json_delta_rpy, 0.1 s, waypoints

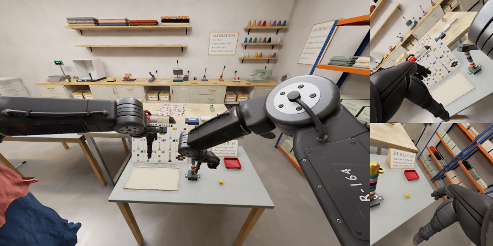R 513 -106 287, 0 0 -100, 38 -93 0, 81, tips 13 -11 103, 20 89 104, 5 90 105, -8 34 56, -18 33 50. L 501 112 425, 0 0 -100, -100 0 0, 81, tips 13 10 103, 18 -89 104, 3 -90 105, -11 -90 102, -24 -88 86. Base. Camera 140 -2 736, 86 -2 -51, -2 -100 0

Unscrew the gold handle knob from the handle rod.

{"right": {"position": {"x": 2.2, "y": 0.8, "z": -0.9}, "rotation": {"roll": -0.1, "pitch": 0.1, "yaw": 0.0}, "thumb": {"thumb_x": -0.1, "thumb_y": 0.3, "thumb_z": 0.1}, "middle": {"middle_x": -0.5, "middle_y": 0.0, "middle_z": 0.0}, "ring": {"ring_x": -0.3, "ring_y": 0.0, "ring_z": -0.3}, "little": {"little_x": 0.2, "little_y": -0.3, "little_z": 0.3}}, "left": {"position": {"x": 2.3, "y": 0.9, "z": -1.3}, "rotation": {"roll": 0.0, "pitch": 0.1, "yaw": 0.0}}, "base": {"forward": 63.2, "left": 21.5, "turn_left": -0.8}}
